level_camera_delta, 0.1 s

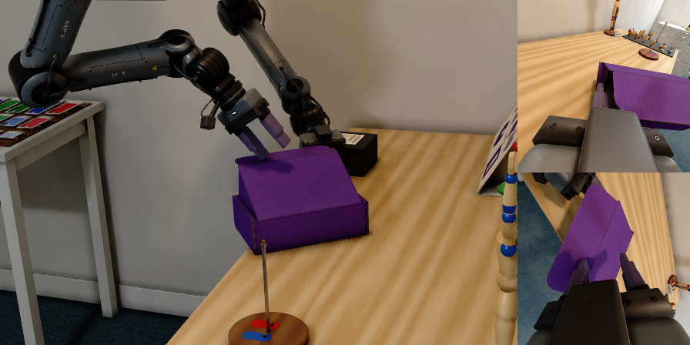R -2 552 1644, 59 80 -7, 68 -54 -50, 58. L 134 631 1698, 25 27 -93, -97 0 -25, 2. Base. Camera 730, -2 35 94, 100 5 0

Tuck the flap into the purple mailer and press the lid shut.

R499502508499508500501 L498513496499500500498
